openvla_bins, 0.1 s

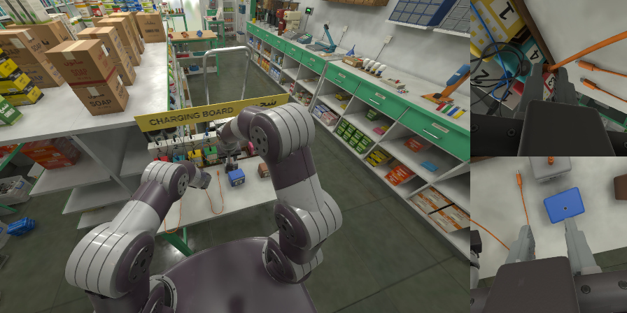R -27 11 732, -1 39 92, 97 -21 10, 38. L -243 103 845, -48 2 88, -30 93 -19, 16. Base. Camera 784, 0 -67 -74

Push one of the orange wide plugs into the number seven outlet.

131 127 134 129 125 94 104 120 128 123 137 123 87 0 128 128 128
